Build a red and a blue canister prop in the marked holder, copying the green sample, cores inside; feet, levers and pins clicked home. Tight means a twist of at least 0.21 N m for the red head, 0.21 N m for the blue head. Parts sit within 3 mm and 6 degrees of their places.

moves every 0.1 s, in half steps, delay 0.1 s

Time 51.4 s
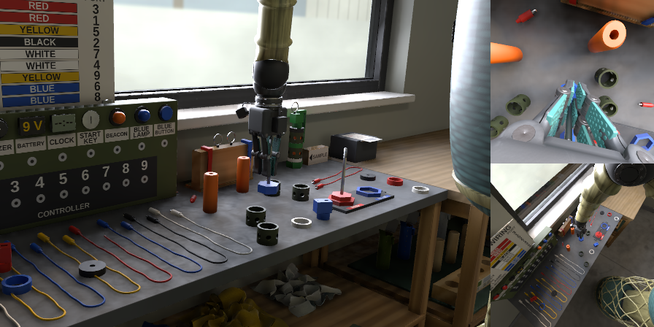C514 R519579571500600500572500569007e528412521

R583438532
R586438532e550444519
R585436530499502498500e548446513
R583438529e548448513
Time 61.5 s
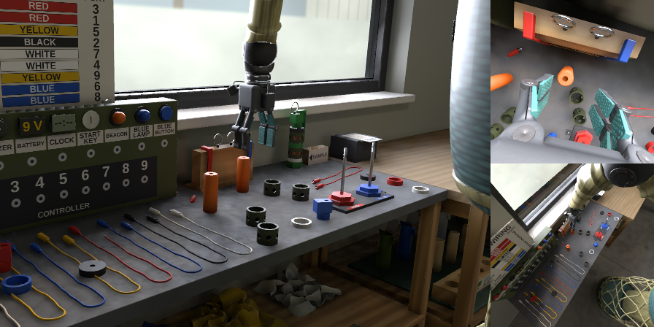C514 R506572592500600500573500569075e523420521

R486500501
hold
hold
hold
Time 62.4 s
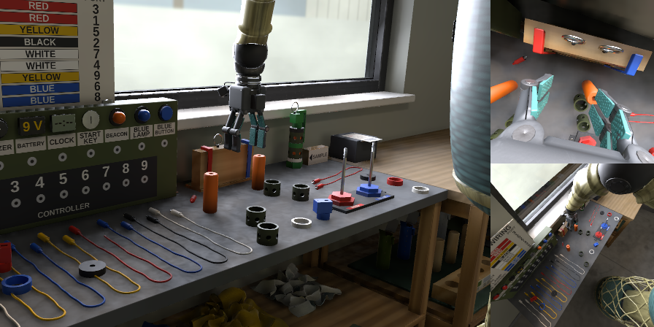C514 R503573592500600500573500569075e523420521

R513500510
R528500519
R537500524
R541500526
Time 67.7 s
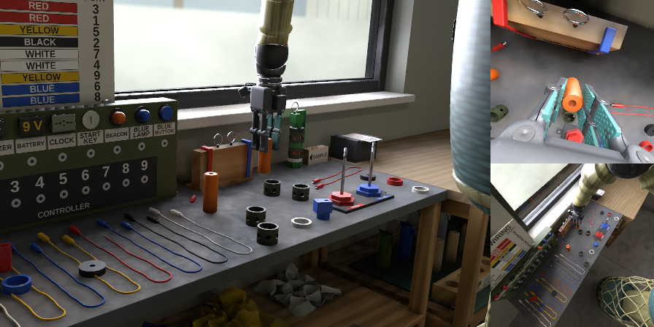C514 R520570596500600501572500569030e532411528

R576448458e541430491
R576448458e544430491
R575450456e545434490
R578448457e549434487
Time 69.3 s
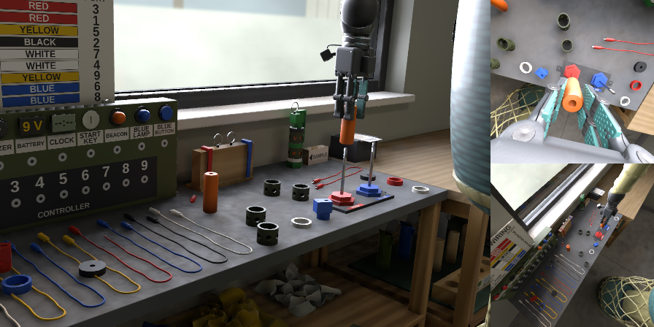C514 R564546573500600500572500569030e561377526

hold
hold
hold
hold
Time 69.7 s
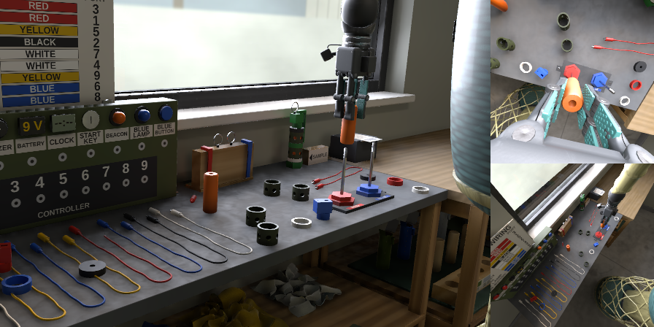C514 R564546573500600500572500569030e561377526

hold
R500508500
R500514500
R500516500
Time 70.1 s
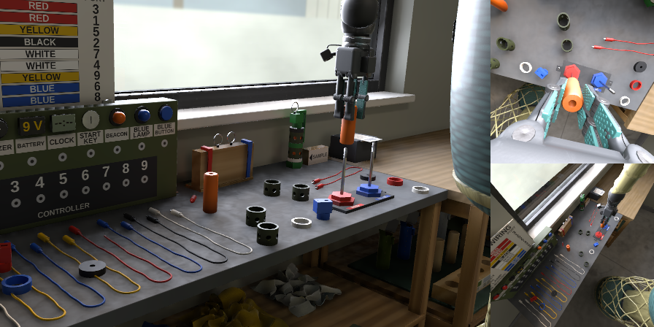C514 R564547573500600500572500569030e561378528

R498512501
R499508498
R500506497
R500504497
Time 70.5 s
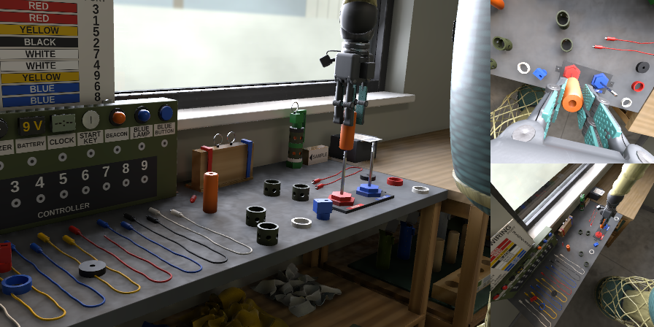C514 R564550573500600500572500569030e562379530

hold
R500500500
hold
R499502498
R500524500
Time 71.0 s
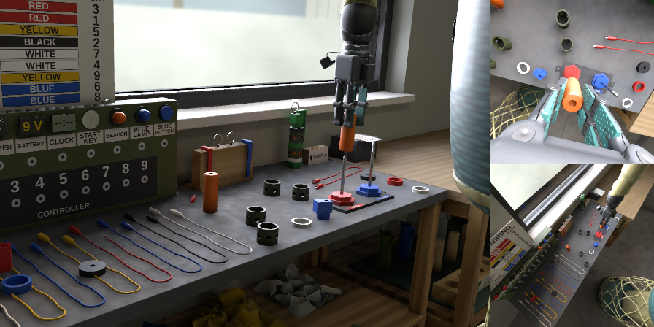C514 R564550573500600500572500569030e562380531

R500552500
R501578502
R500592500
R500584500
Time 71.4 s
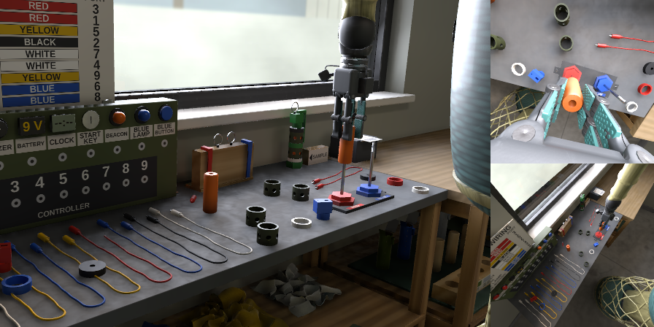C514 R564563573500600500572500569030e564391546

R502568499
R500546497
R500532497
R502516499
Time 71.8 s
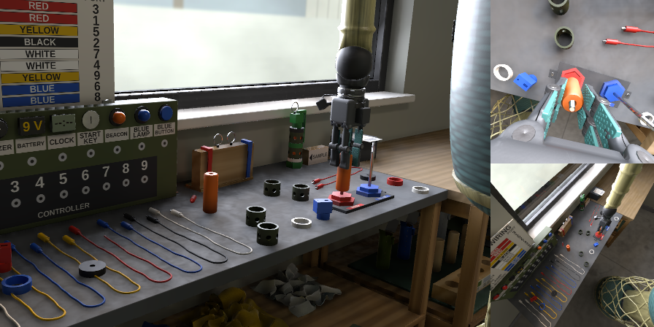C514 R564577573500600500572500569030e567401556

hold
hold
R502500499500500500540
R502500499500500500540
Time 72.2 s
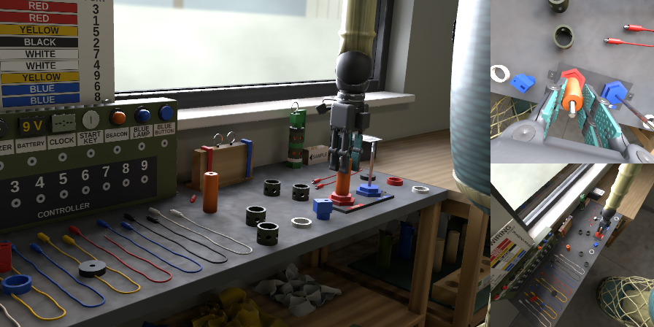C514 R564578573500600500572500569030e567401557

R500500500500500500540
R499498498500500500522
R499498498
hold
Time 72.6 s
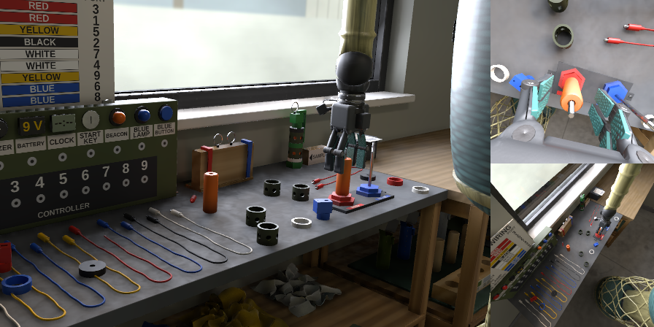C514 R564578573500600500573500569075e567401557

R499496498
R496478498
R489454496
R477434493e454450422
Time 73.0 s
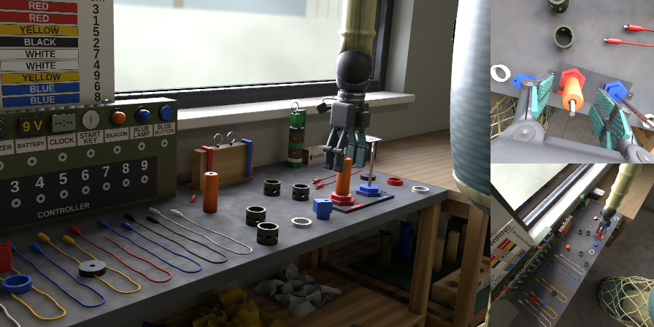C514 R564575573500600500572500569075e566397552

R467426490e442448403
R453446486e441468414
R441474483e440490430
R425498482e434510438
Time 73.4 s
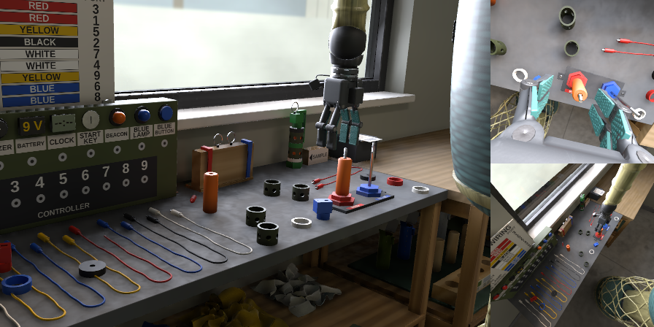C514 R555562570500600500573500569075e554389534

R413508479e428522437
R403512474
R395514470
R397516472
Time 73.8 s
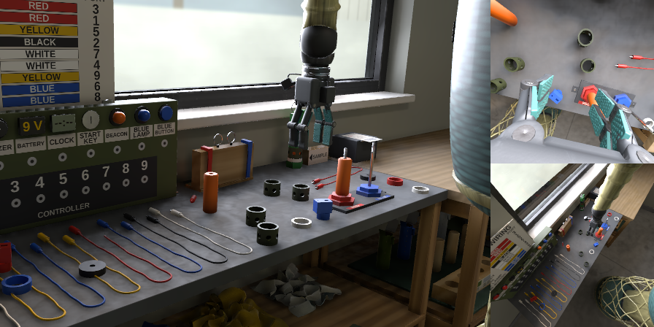C514 R536564565501600500573500569075e537395519

R396518475
R396518474
R395518473e460532455
R395518470e476524478
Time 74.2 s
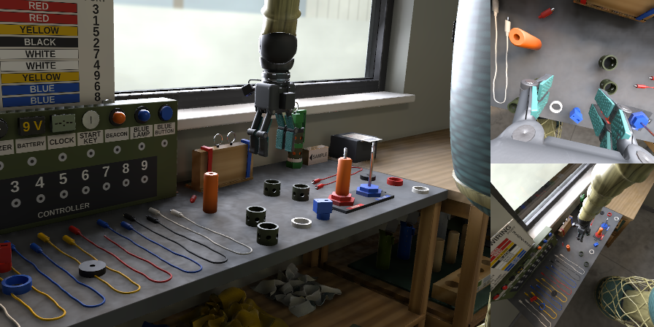C514 R513568559501600500573499569075e525404505

R398516473e484522492
R407516476e486522498
R420514479e490520503
R440508486e495514507
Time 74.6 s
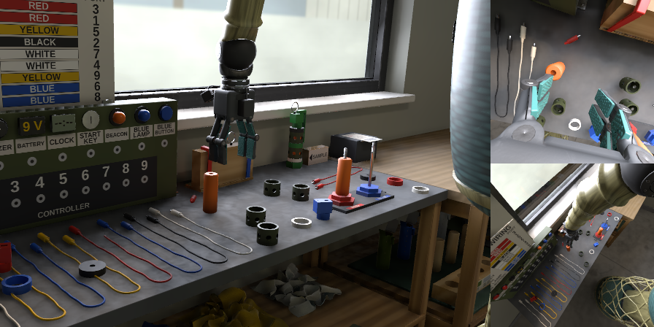C514 R492572553501600500573499569075e521409503

R461504490e495510504
R483502495e498504501
R494500499e500502503
Re502498503
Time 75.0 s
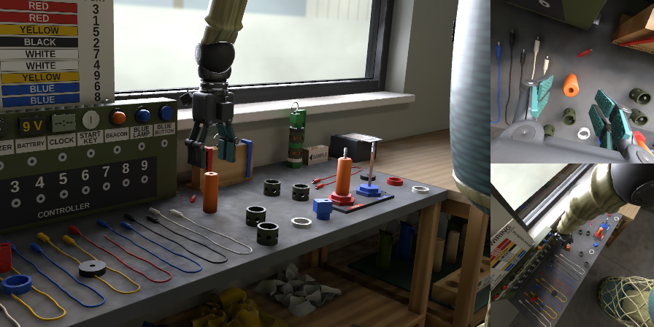C514 R485573551501600500573499569075e520411502

hold
R502502499498500501473
R500516497
R500532497
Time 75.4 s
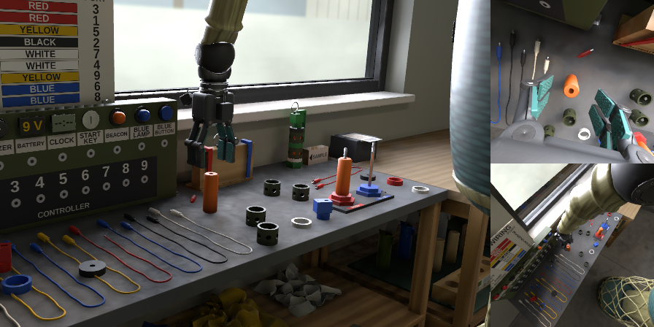C514 R485573551500600500573500569067e520411504

R500544497
R500546497
R499538498
R500526500
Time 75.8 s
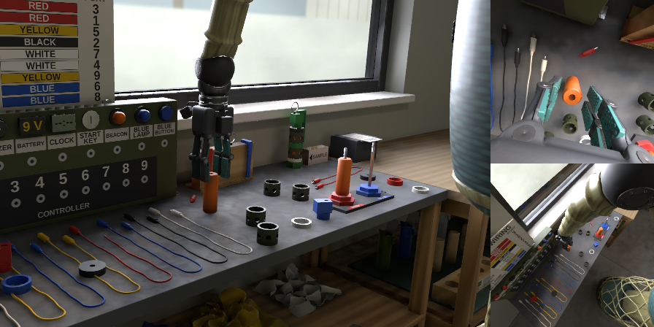C514 R485583550500600499573500569048e518418507

hold
R502502499
R502500499
hold
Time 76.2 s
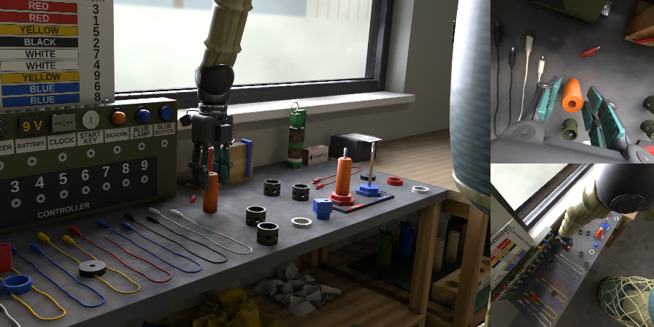C514 R485585550500600500573500569048e518420508

R500500500500500500460
R500500500500500500460
R500500500500500500460
R500500500500500500468e495502491
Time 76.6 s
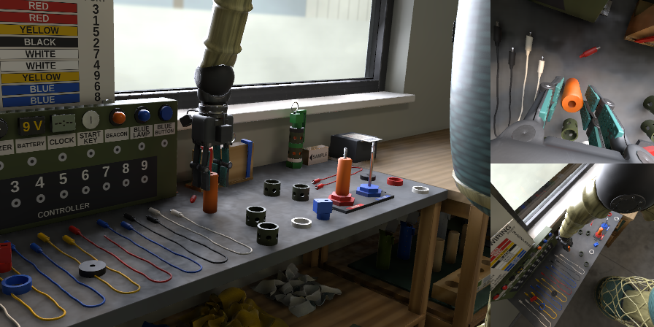C514 R485585550500600500573500569030e518420508

R500496500e495502491
R503480500e503484490
R508462501e511468491
R529452511e524456504
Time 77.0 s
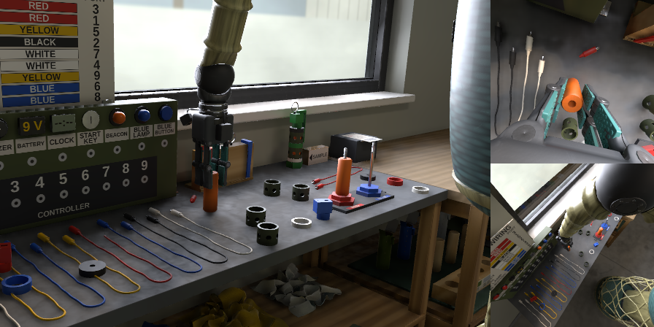C514 R485583551500600499573500569029e518416506

R552452521e535448518
R575458530500500500500e544448537
R588464538e550450547
R594466538
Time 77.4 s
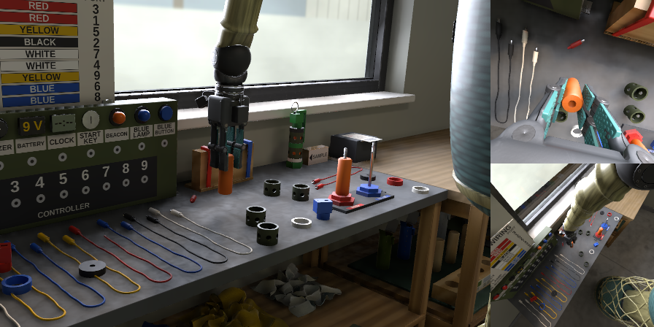C514 R498573556500600500573500569029e528405514

R594466538
R592466537
R594466539
R595466540
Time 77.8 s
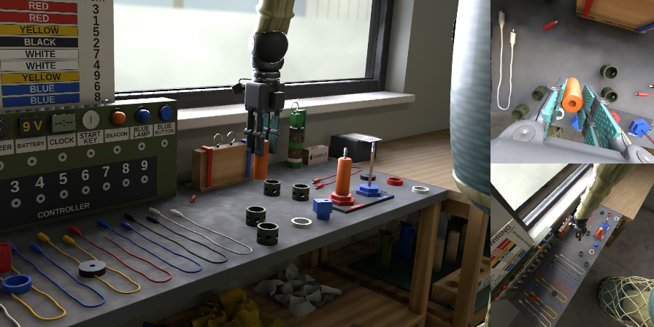C514 R518565565499600500572501569029e542395526

R595466537
R595466537
R592466537
R592466537
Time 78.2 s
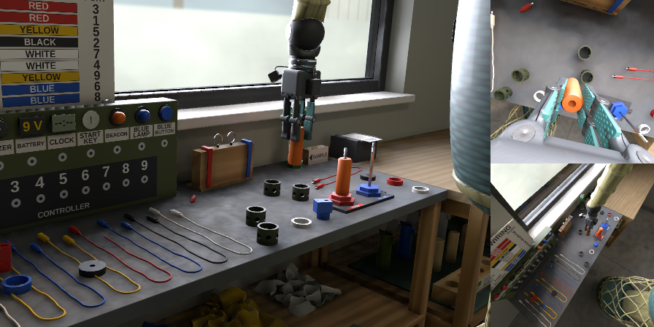C514 R539558574499600500572501569029e558387535

R594466539
R595468540e560474519
R595470540e556476517
R595472537500500497500e563478519
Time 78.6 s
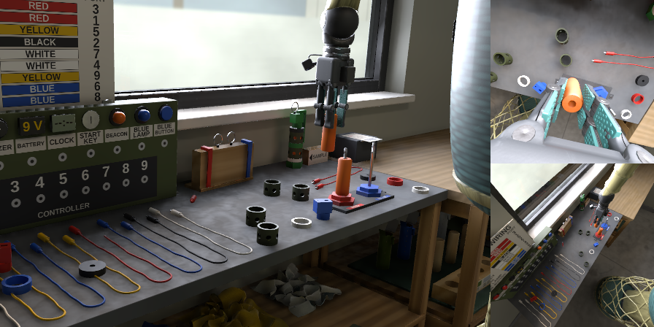C514 R559551583499600500572501569029e573380541

R592474537e564480521
R587480536
R575486531
R553494522
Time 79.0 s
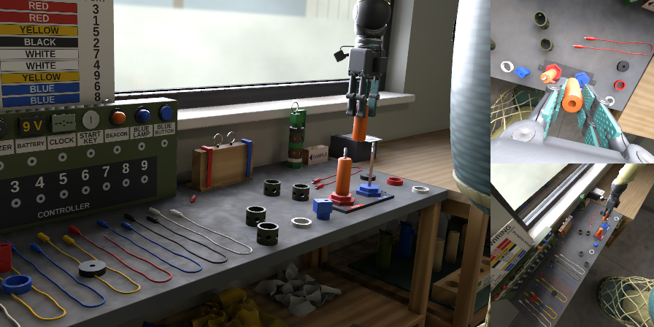C514 R579546591500600500572501569029e587377547

R534500514
R515502506
hold
hold
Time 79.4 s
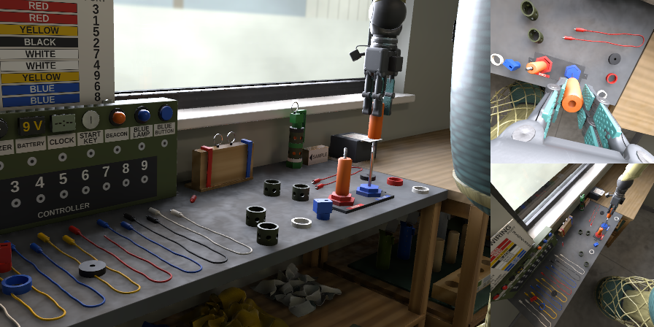C514 R585546594500600500572500569029e590377548

hold
R500498500
hold
hold
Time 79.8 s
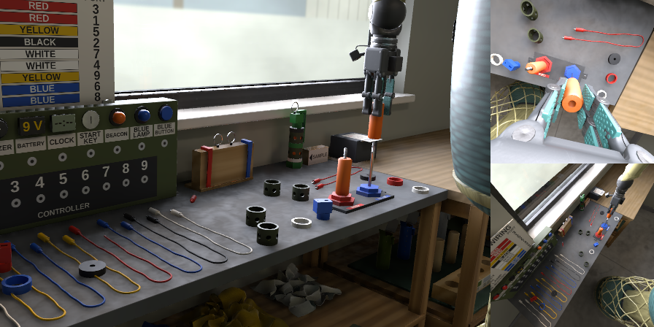C514 R585546594500600500572500569029e590377548

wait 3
R499498498
hold
hold
R500506497
R503514498
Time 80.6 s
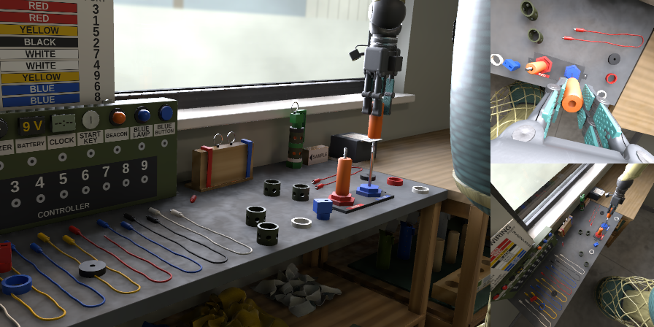C514 R585546594500600500572500569029e590377548

R503516500
R500512500
R500510497
R500508497
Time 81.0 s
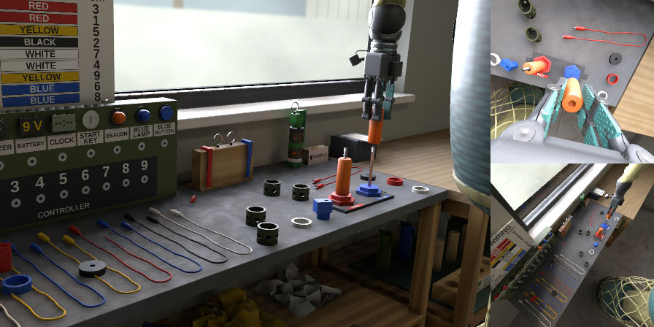C514 R586549594500600500572500569029e590379551

hold
hold
hold
R499524498
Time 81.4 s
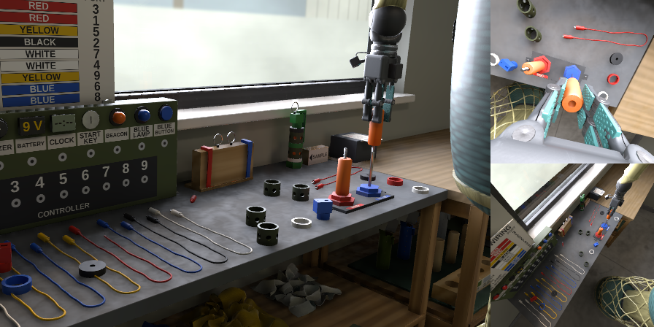C514 R586550594500600500572500569029e590380551

R499552498
R500580500
R501592502
R502586499
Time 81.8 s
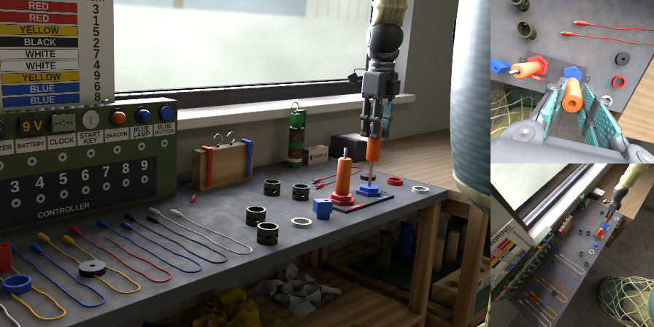C514 R585566594500600499572500569029e589392562

R500568497
R502548496
R500530497
R500514497
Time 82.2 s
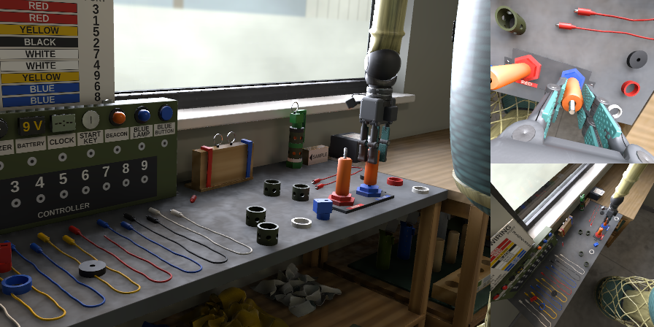C514 R585578594500600500572500569029e590402569

hold
hold
R499498498
hold
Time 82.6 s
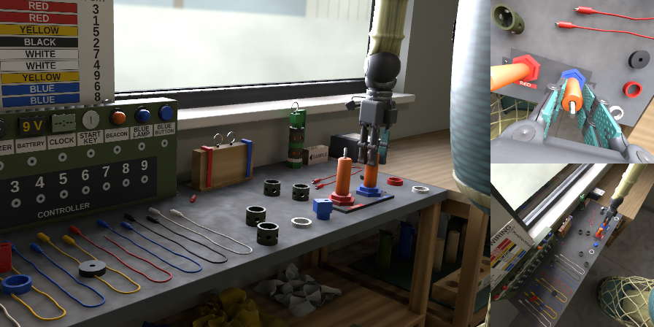C514 R585578594500600500572500569029e590402570

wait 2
R500500500500500500540
R500500500500500500540
R502498499500500500540
R500498497500500500540
R499500498500500500540
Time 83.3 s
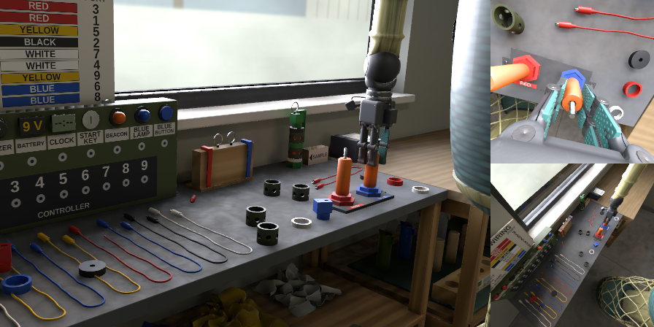C514 R585578594500600500572500569029e590402570

R499500498500500500540
R500498500500500500534
hold
hold
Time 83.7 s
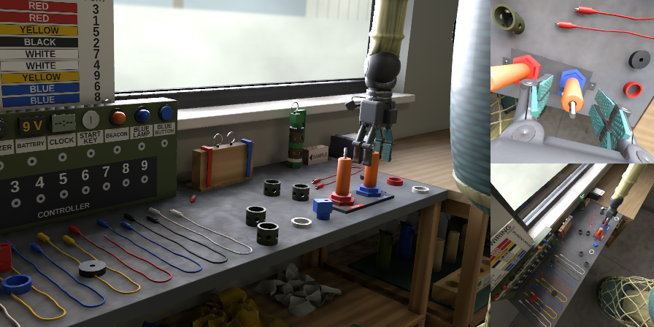C514 R585578594500600500572500569080e590402570

hold
R502492499
R508474501504500502500
R517454505505500503500
R522436508508500507500
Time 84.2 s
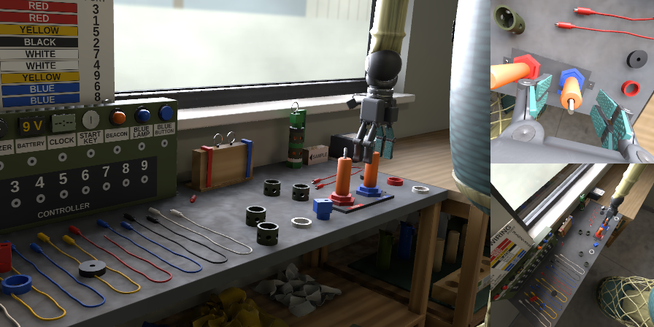C514 R587574594499600501572500569080e594397568

R530434512509500508500
R539452518510500510500
R546482520511500511500
R550504522515500513500
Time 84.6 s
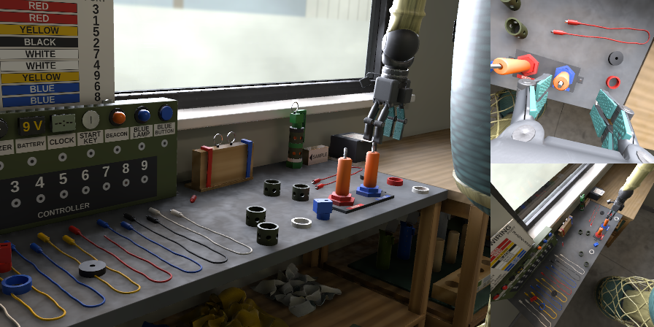C514 R594562598492599509572500569080e614389567

R554524524515500513500
R558544526517500515500
R558558526518500516500e646574538
R562566528521500517500e641588532
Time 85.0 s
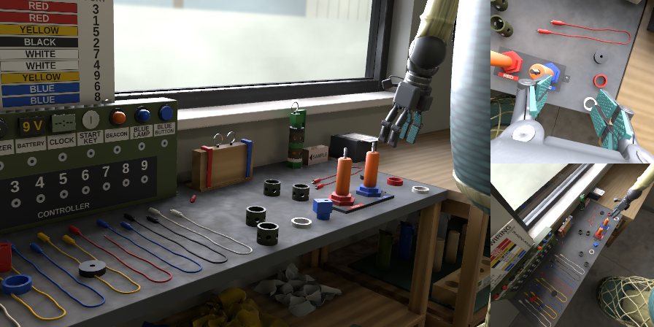C514 R606569604481596520572500569080e645400575

R562568528521500517500e637592522
R558564523518502516500e634594512
R550552519517502515500e615582501
R535536513513500510500e573558499
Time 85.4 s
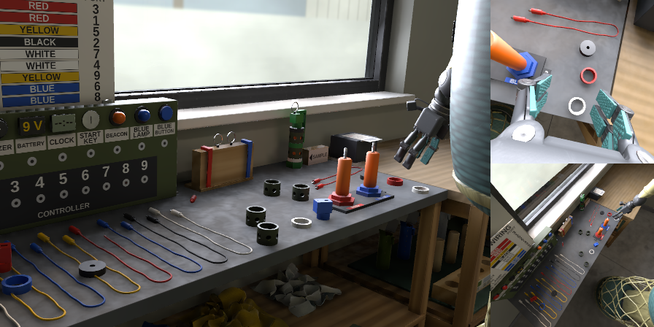C514 R619583610469589532573500569080e673419578

R522524508508500507500e536536500
R507510502
hold
hold
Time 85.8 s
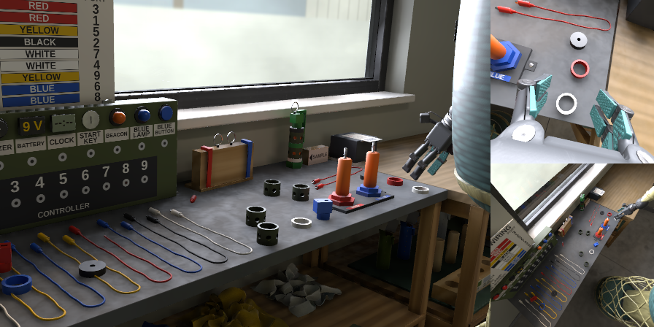C514 R623589613465587536572501569080e677423578

hold
hold
hold
R495498494
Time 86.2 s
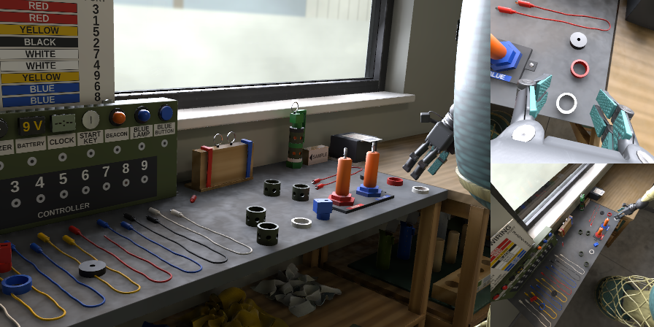C514 R623588612465587536572500569080e675421578

R495498494
hold
hold
R500502500
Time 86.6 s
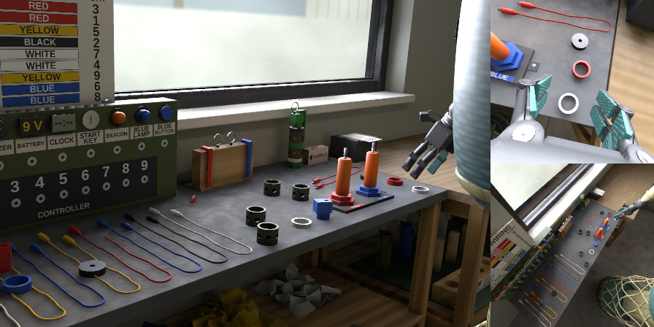C514 R623587611465587536572500569080e675421578

hold
R500508503500500500481
R499520506
R499530506
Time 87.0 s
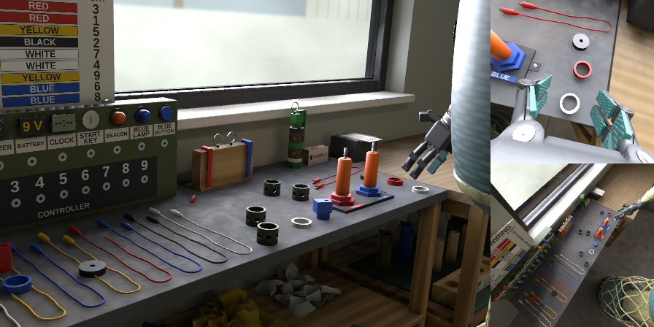C514 R622588611466587536572500569075e676424579

R498538504
R498536504
R497524500
R496512495
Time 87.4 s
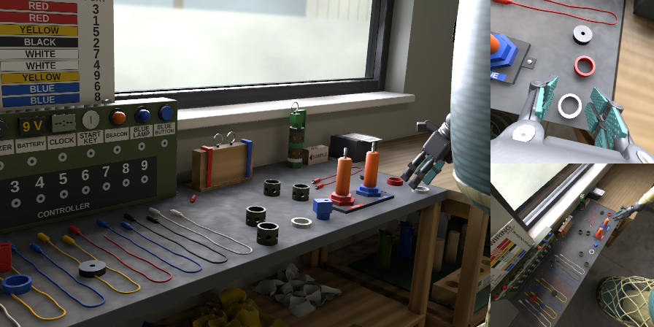C514 R622596612465587536572500569061e677431581

hold
hold
R495496494
hold
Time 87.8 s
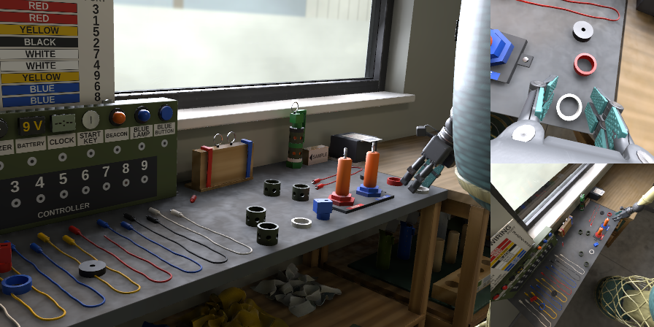C514 R622597612465587536572500569061e676431581

R497498492
hold
R496500495
hold
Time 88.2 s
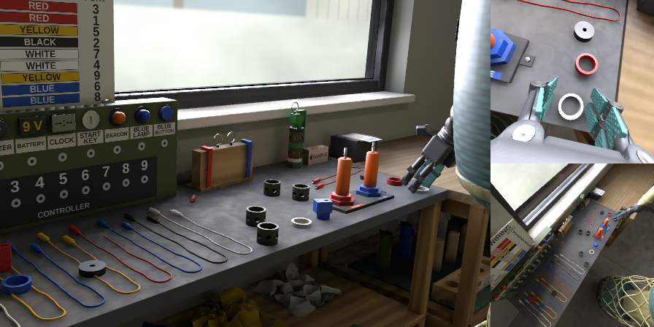C514 R622597611465587536572500569061e675430582

hold
hold
R501502502501500502460
R501502502500500500460
